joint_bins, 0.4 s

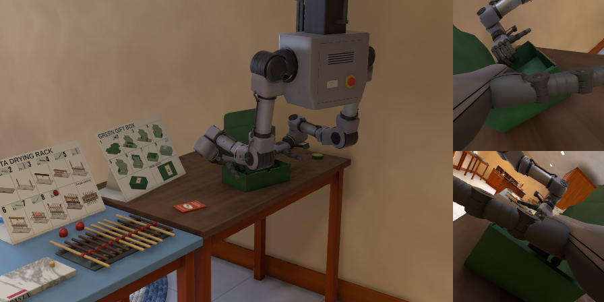R joints 7 3 87 66 -95 -88, 402 -93 844, -2 44 -90, -6 90 44, 8, tips 123 7 35, 20 34 103, 5 27 96, -11 44 114, -27 39 98. L joints 4 -1 94 48 -96 -79, 391 113 832, -6 -20 -98, -6 98 -20, 89, tips 115 2 63, 26 -106 124, 5 -98 126, -16 -107 122, -39 -101 104. Torso joints 551. Base. Camera -1662 1582 1707, 79 -55 -28, -57 -82 0

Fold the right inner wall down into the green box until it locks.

127 128 129 128 128 128 20 128 128 128 128 128 128 128 128 128 128 128 128 128 128 128 128 128 129 128 128 128 246 128 128 128 128 128 128 128 126 127 128 128 128 128 128 128 128 128 128 128
